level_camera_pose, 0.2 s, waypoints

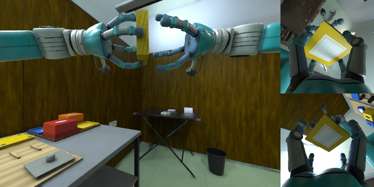R 51 -132 282, -100 1 1, -1 -10 -99, 126, tips 0 -70 123, 69 0 123, 0 70 123, -69 0 123. L -7 -133 281, 100 -2 0, 0 -9 100, 99, tips 0 57 125, 54 0 124, 0 -55 124, -54 0 124. Base. Head 0 0. Camera 242, 0 0 100, 100 0 0
R513467321400501501499490401126t500500500i500500500m500500500r500500500 L498467320600498500500491600099t500500500i500500500m500500500r500500500 B500500500 E500500

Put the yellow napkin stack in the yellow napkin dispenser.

R512467321400501501499490401126t500500501i501500500 L498467320600498500500491600084t500493501i486506500m500513501r513506500
